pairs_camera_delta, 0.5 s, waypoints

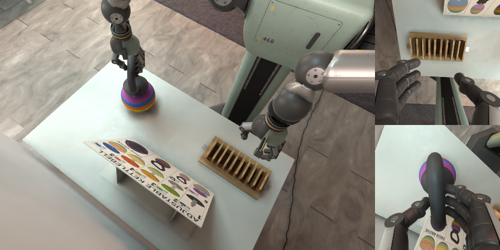R -207 -214 810, -6 42 90, 99 -8 10, 21, tips 0 -20 144, 23 19 146, 0 19 146, -23 18 146. L 212 56 681, -5 44 90, -81 -54 22, 60, tips 0 40 145, 23 -38 146, 0 -38 146, -23 -37 146. Base. Camera 899, 6 -44 -90

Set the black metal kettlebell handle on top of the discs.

R: position x=+1 y=+7 z=+13 grip=-15 thumb thumb_x=+0 thumb_y=+32 thumb_z=-18 index index_x=+0 index_y=-18 index_z=-7 middle middle_x=+0 middle_y=-18 middle_z=-7 ring ring_x=+0 ring_y=-19 ring_z=-8 | L: position x=+1 y=+0 z=+0 grip=+1 thumb thumb_x=+0 thumb_y=+0 thumb_z=+0 index index_x=+0 index_y=+0 index_z=+0 middle middle_x=+0 middle_y=+0 middle_z=+0 ring ring_x=+0 ring_y=+0 ring_z=+0 | base forward=+0 left=+0 turn_left=+0.0
